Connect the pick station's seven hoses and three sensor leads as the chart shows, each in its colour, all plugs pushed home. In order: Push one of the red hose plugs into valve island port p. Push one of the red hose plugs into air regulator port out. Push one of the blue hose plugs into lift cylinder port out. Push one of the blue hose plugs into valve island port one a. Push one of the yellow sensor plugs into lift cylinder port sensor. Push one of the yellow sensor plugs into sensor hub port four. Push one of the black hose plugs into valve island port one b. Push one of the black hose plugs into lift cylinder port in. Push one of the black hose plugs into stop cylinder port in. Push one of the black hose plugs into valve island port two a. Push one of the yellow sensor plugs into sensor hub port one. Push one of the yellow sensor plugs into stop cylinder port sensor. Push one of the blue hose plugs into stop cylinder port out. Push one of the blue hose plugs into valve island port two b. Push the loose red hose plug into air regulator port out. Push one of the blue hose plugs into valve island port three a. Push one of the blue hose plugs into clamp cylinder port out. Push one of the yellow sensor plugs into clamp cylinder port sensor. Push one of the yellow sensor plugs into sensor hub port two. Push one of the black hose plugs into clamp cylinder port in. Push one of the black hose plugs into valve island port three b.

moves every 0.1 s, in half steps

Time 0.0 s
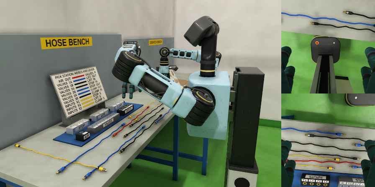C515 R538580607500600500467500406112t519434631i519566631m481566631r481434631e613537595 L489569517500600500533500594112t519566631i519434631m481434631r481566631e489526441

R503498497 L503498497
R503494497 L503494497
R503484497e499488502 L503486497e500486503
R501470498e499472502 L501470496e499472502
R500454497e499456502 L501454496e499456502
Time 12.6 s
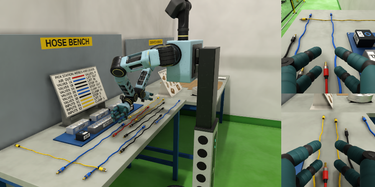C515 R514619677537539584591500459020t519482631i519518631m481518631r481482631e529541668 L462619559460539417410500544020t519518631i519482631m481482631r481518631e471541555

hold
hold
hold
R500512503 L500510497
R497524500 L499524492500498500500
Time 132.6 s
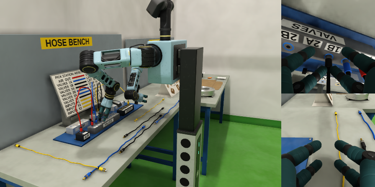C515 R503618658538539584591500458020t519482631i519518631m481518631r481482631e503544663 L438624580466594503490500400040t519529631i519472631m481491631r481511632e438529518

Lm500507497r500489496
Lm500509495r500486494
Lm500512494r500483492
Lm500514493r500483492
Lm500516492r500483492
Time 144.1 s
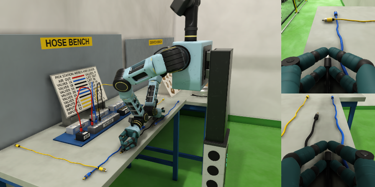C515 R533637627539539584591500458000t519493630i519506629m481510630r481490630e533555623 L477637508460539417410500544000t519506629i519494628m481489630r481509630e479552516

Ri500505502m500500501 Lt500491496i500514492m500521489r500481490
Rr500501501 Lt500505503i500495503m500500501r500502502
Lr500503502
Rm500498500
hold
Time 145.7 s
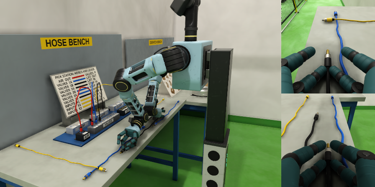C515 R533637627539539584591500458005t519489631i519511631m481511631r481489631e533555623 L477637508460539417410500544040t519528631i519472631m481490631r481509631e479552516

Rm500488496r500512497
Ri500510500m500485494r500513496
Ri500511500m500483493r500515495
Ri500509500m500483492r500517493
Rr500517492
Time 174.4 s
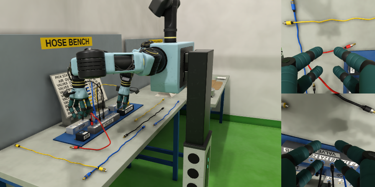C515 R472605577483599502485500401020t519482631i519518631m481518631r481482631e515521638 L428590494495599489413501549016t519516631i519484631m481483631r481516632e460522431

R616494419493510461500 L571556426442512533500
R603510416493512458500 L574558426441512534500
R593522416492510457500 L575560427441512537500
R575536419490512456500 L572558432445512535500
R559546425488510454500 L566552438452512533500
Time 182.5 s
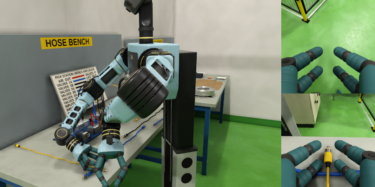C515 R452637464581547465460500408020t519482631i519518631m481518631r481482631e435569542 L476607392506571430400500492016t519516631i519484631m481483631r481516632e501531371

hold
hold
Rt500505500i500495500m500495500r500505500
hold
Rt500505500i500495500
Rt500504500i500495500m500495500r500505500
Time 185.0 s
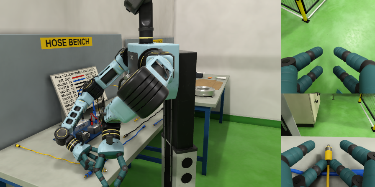C515 R452637464581547465460500408039t519472631i519527631m481510632r481491632e435569542 L476607392506571430400500492016t519516631i519484631m481483631r481516632e501531371

hold
hold
R502480501
R503460503e480480518
R502440501
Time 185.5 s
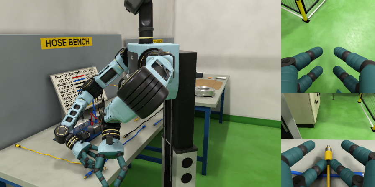C515 R452633464581547464460500408040t519472631i519528631m481510632r481491632e434568544 L476607392506571430400500492016t519516631i519484631m481483631r481516632e501531371

R502434504
R502430504
R500430503
R502430501
R502430501e480468518
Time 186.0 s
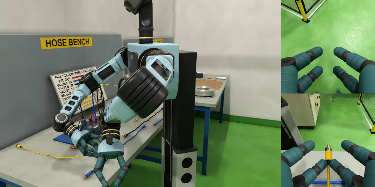C515 R452618464581547464460500409040t519472631i519528631m481510632r481491632e429562550 L476607392506571430400500492016t519516631i519484631m481483631r481516632e501531371

R503436503
R503444503
R503464503
R502482501
R500494503
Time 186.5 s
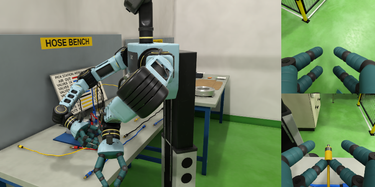C515 R452609464581547464460500408040t519472631i519528631m481510632r481491632e426557554 L476607392506571430400500492016t519516631i519484631m481483631r481516632e501531371

hold
hold
hold
R503500503 B498502494
B493505483
B488508469
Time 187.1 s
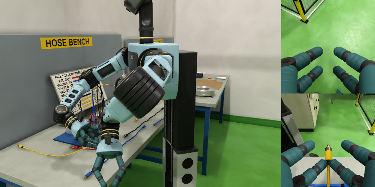C515 R453610466580546462457500410040t519472631i519528631m481510632r481491632e429557555 L474607393504571429400500495016t519516631i519484631m481483631r481516632e500531371

B483512457
B480515446
B476518437
B473520429
B471522424
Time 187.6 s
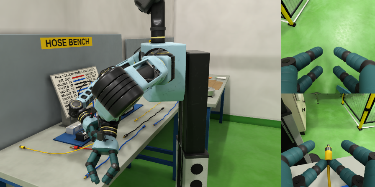C515 R461609475570547446439500421040t519472631i519528631m481510632r481491632e454557566 L466607399488571430401500516016t519516631i519484631m481483631r481516632e487531372

B470523420
B470524419
B470524419
B471523422
B473521427
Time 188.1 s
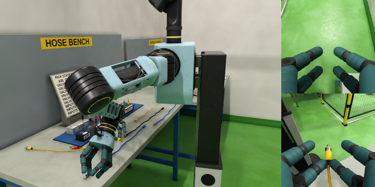C515 R473609483552547428419500442040t519472631i519528631m481510632r481491632e493557573 L457607409469571436410500543016t519516631i519484631m481483631r481516632e470531377

B476518435
B479516444
B483513455
B487509466
B492505479
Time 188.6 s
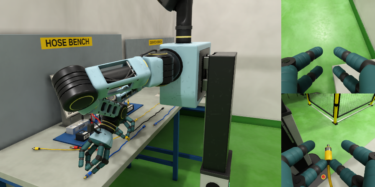C515 R482609486539547421410500456040t519472631i519528631m481510632r481491632e518557571 L453607416459571443419500558016t519516631i519484631m481483631r481516632e459531383

hold
hold
hold
hold
hold
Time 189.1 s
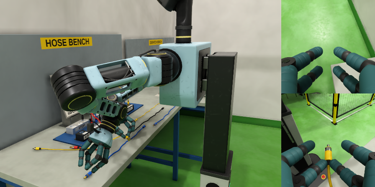C515 R482609487538547420410500457040t519472631i519528631m481510632r481491632e520557571 L453607417459571443419500559016t519516631i519484631m481483631r481516632e458531384

hold
hold
hold
R503500503500498500500 L500498503
R512504505500492500500 L493500518499506502500
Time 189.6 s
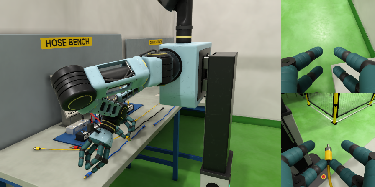C515 R482610487539547421410500456040t519472631i519528631m481510632r481491632e520557571 L453607417458571443419500559016t519516631i519484631m481483631r481516632e459531384

R524508509500484503500 L481502536495514503500
R539514516500472503500 L465504559493522505500
R548518524500462503500 L452504577492530506500
R557522529500454503500 L442504589492536506500
R564524532503450503500 L437504596494540508500
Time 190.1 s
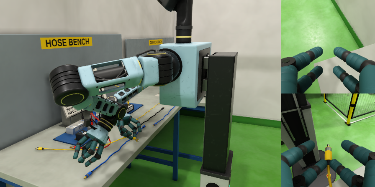C515 R491613491556548432423498436040t519472631i519529631m481510632r481491632e519558569 L443608431445566448432501573016t519516631i519484631m481483631r481516632e451532397

R569524533503450503500 L434504596496540507500
R571524533503448503500e486496486 L432504595496540507500
R569524533502448501500e486496483 L434506593499540507500
R567524535502448501500 L432506592499540507500
R566524533502448501500 L434508593499540507500
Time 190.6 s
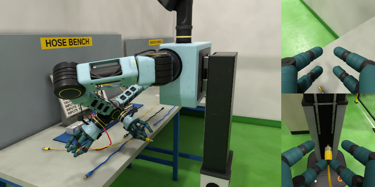C515 R506619499576549458452498412040t519472631i519529631m481510632r481491632e517558567 L428610452430562465455500589016t519516631i519484631m481483631r481516632e447531412

R567524532502450501500 L434508593498538509500
R564524532503450500500 L435508594500538510500e496510543
R561522530504450501500 L437508596500536510500e498516540
R558522527504448501500 L438510597500536510500
R557520526502448501500 L441512597500534513500
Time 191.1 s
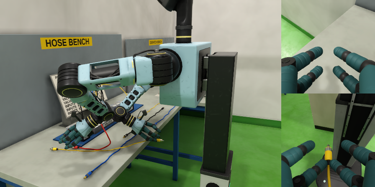C515 R519624506586551489487500401040t519472631i519529631m481510632r481491632e516559564 L413612473419556483480500598016t519516631i519484631m481483631r481516632e446533422

R552520522502450501500 L444514599500534516500
R548520521500450500500e484502472 L450514601499532517500e508530556
R543518517500452500500 L456514601499530520500e512540554
R537516512500454500500 L462516596499528520500e516544552
R528512507501462498500 L472514581500524518500
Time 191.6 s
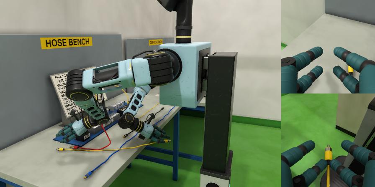C515 R528628511584550520523500403040t519472631i519529631m481510632r481491632e513560558 L403615495411545501501500600016t519516631i519484631m481483631r481516632e448540435

R519508502501470498500 L482512563500518516500
R510504500500482500500 L492506538501512511500
hold
R503500500
hold
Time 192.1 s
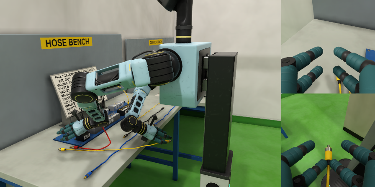C515 R530629511582550529533500406040t519472631i519529631m481510632r481491632e511560554 L401617502408539507507500600016t519516631i519484631m481483631r481516632e450544441

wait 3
L501500498
hold
L503498497
L503498497
hold
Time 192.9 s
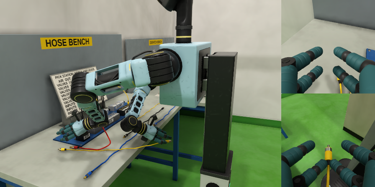C515 R530629511582550528533500406040t519472631i519529631m481510632r481491632e511560554 L401617501408539507508500600016t519516631i519484631m481483631r481516632e450544441

hold
L500506510500496497500
L498514522499490494500
L496522533498486493500
L497524539499484492500
